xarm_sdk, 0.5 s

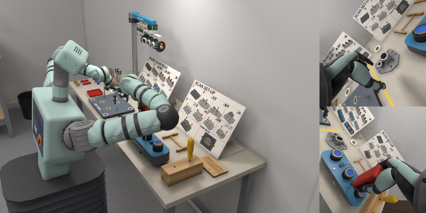R 420 -53 1064, -1 -1 -100, 97 26 -1, 36, tips 13 14 104, 17 63 105, 3 63 105. L 442 300 969, 0 1 -100, -100 9 0, 40, tips 13 -3 105, 13 -75 105, 6 -37 62. Base. Camera -151 -1180 1746, 44 77 -46, 87 -49 1
right.set_servo_cartesian([420.4, -52.7, 1064.1, -179.2, 0.2, 104.9])
right.set_gripper_position(380)
right.move_thumb(12.5, 14.4, 104.5)
right.move_index(16.6, 62.8, 105.5)
right.move_middle(3.3, 63.4, 105.1)
left.set_servo_cartesian([441.8, 300.2, 969.3, 179.7, 0.3, -94.9])
left.set_gripper_position(426)
left.move_thumb(12.9, -3.0, 105.0)
left.move_index(12.8, -75.2, 105.5)
left.move_middle(5.7, -36.7, 62.4)
base.move(0.0, 0.0, 0.0)

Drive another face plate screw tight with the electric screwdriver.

right.set_servo_cartesian([420.9, -50.8, 1059.1, -179.3, 0.3, 103.5])
right.set_gripper_position(210)
right.move_thumb(18.5, 60.5, 82.0)
right.move_index(16.8, 31.3, 93.0)
right.move_middle(4.2, 45.4, 99.1)
left.set_servo_cartesian([441.9, 300.0, 969.4, 179.7, 0.3, -94.9])
left.set_gripper_position(419)
left.move_thumb(12.6, -3.9, 104.9)
left.move_index(12.7, -74.8, 105.3)
left.move_middle(5.7, -36.7, 62.5)
